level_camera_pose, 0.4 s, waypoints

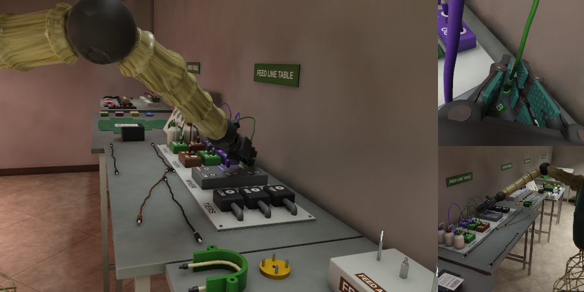R 114 298 1182, 44 48 76, 87 0 -50, 11. Camera 378, 1 22 98, 100 -4 0
R529575546544548576587500450011

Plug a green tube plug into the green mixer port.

R529574546544548576587500450021
